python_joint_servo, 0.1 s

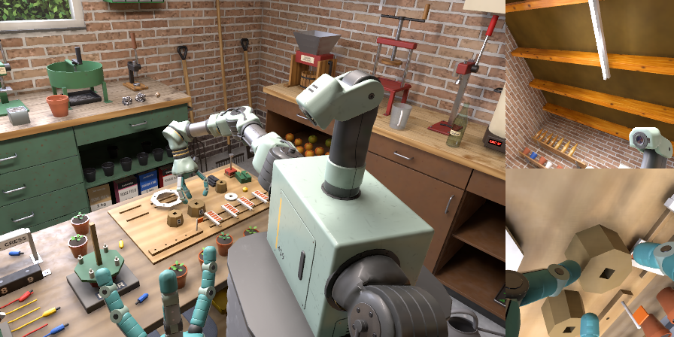R joints 107 95 -130 62 -103 107 -5, 205 -673 70, -17 34 -93, -40 83 38, 60, tips 0 -17 146, 42 24 146, -42 24 146. L joints 15 22 -10 135 -30 35 -89, 339 115 475, 5 -56 82, -6 82 57, 142, tips 0 82 147, 71 -41 147, -71 -41 147. Torso joints 401. Base. Camera 340 469 813, -27 -84 -48, -96 28 5
right.servo_j([1.870, 1.650, -2.268, 1.091, -1.804, 1.873, -0.095])
right.gripper.move(0.060)
right.move_thumb(0.000, -0.017, 0.146)
right.move_index(0.042, 0.024, 0.146)
right.move_middle(-0.042, 0.024, 0.146)
left.servo_j([0.257, 0.388, -0.167, 2.352, -0.519, 0.606, -1.546])
left.gripper.move(0.142)
left.move_thumb(0.000, 0.082, 0.147)
left.move_index(0.071, -0.041, 0.147)
left.move_middle(-0.071, -0.041, 0.147)
torso.move(0.401)
base.move(0.000, 0.000, 0.000)

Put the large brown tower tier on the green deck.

right.servo_j([1.830, 1.618, -2.357, 1.071, -1.658, 1.740, -0.071])
right.move_thumb(0.000, -0.018, 0.146)
left.servo_j([0.257, 0.387, -0.167, 2.351, -0.519, 0.607, -1.547])
